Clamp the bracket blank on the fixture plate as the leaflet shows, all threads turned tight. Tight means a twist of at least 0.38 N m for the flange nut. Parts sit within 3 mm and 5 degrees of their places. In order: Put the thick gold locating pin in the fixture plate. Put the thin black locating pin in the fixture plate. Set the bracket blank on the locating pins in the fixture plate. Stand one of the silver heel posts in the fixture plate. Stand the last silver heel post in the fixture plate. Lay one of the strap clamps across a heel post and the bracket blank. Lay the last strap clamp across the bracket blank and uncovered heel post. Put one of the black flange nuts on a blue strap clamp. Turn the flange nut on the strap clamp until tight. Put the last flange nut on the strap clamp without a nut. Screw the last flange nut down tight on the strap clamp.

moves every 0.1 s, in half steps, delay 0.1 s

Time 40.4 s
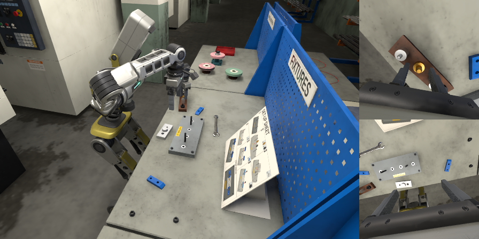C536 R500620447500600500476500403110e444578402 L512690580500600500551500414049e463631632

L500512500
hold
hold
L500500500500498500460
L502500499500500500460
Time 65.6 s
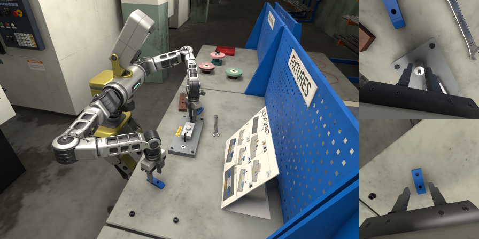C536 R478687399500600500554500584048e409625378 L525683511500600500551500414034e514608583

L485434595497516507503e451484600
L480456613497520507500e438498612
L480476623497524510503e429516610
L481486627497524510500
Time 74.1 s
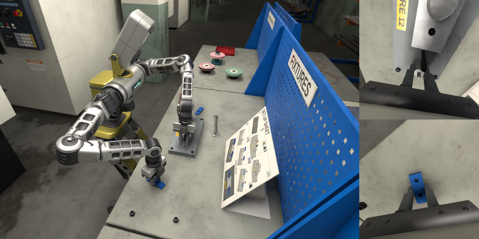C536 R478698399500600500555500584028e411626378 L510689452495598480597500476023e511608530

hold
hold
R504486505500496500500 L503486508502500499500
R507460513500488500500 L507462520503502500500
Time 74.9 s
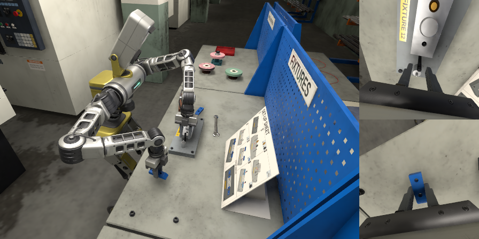C536 R482687406500600500535500594028e417623377 L513680462495598483596500473036e513601539

R558446604500404500500 L535480620508510497500
R560452607500402500500e612448532 L536484622509510499500
R561460609500402500500e614452546 L538488621509510499504
R561464609502402499500e610462556 L538492621509510499500
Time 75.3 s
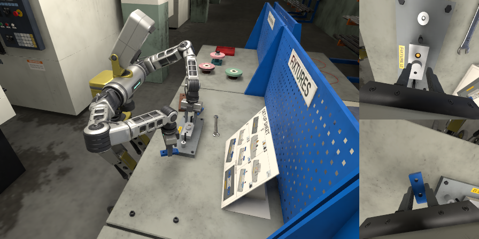C536 R494675428500600500466500594028e440613382 L521675487496599488594499466038e514597562

R557474607502402499500e602476562 L537496619509508499500
R555482601502408499500e591484565 L537498619508508497500
R548498584502424499500 L538502621508510497504
R532516558502446499500 L538508621508510497500
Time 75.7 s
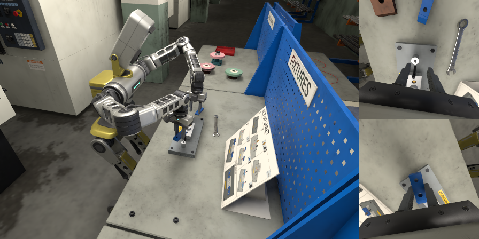C536 R507669450500600500413500549028e462607395 L529674513497600493592500460042e510597582

R518524532500470500500 L536518617508510497500
R508518511500488500500 L535530613508508497500e473550576
R503508500 L530542592506506498500
R500502497 L518554559504504499500
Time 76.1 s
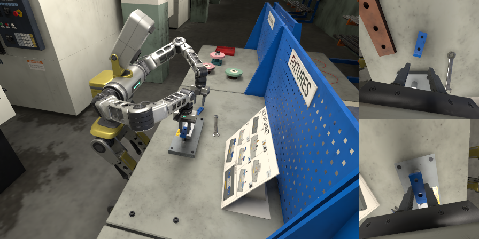C536 R512673459500600500403500524028e470609401 L538679541499600499588500453046e503607603

L509546526e501532512
L503528508e501526509
L501512502e501514504
Le500504503
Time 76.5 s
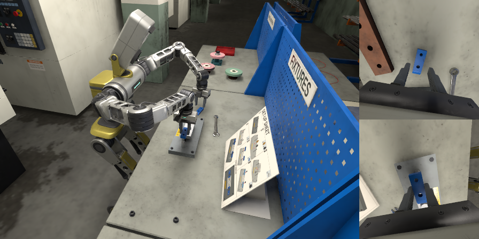C536 R512674459500600500403500525028e470609401 L540687546499600500588501452046e503611605

hold
hold
hold
R500502503 L500522500
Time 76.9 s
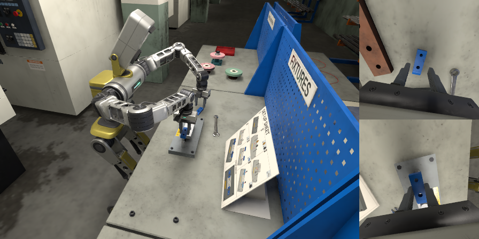C536 R512674459500600500403500525028e470609401 L540687546500600500588500452046e503612605

R501506504 L500542500
R502512503500498500500 L500548500
R501518502 L499540498
R500522500 L500524500
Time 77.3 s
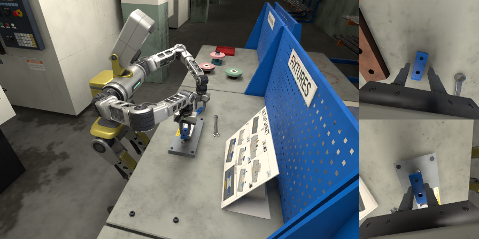C536 R512676459500600500403500524028e471610401 L540696546499600500588501452046e505615604

R500522500 L500512500
R500520500
R500520500
R500522500
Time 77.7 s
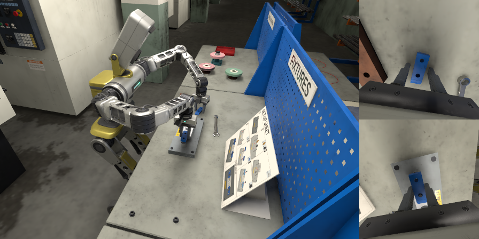C536 R512681459500600500403500524028e471613401 L540698546500600500588500452046e505616604

R498520501
R500512500
hold
L500500500500500500460
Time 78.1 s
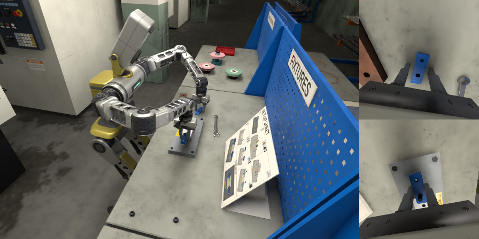C536 R512684459500600500403500524028e472614401 L540698546500600500588500452046e505616604

L500500500500500500460
L500500500500500500462
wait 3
R500502500500500500514
hold
